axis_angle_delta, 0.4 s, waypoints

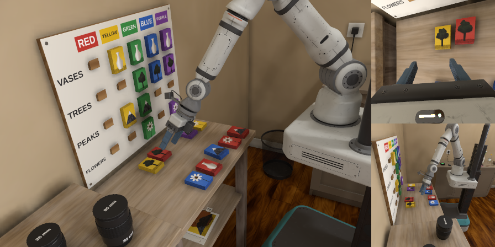R 464 447 892, 36 39 -85, 26 -91 -31, 72. Camera -200 1028 1436, 62 -63 -47, -74 -66 -9

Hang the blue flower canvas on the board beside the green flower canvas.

position: -6.9 -0.7 -3.9; rotation: -0.52 0.85 0.06 25.9
